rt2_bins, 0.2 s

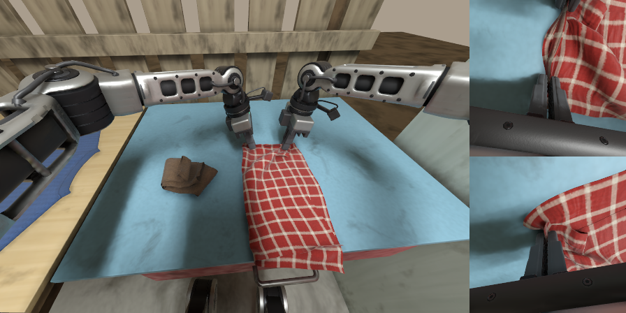R 517 -137 156, -5 12 -99, -100 -4 5, 3. L 514 -30 158, -4 -35 -94, -100 -3 5, 4. Base. Head 3 46. Camera 119 5 504, 70 4 -72, 5 -100 0

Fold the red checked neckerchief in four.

0 125 128 128 128 128 128 243 126 128 128 128 128 129 243 128 128 128 128 128
